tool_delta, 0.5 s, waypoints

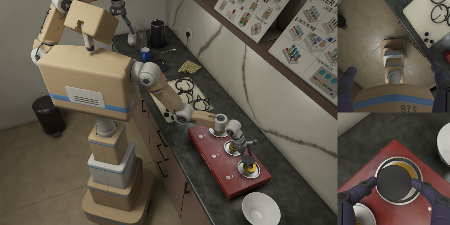R 481 1181 804, 52 82 -24, -42 0 -91, 56, tips 0 -36 146, 0 36 146. L -258 735 1369, 0 100 0, 97 0 -23, 126, tips 0 75 146, 0 -74 147. Base. Camera 1333, 2 72 70, 100 -3 0

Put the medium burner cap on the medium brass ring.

R503514519500500500485t500516496i500475494 L500500500 B500500501
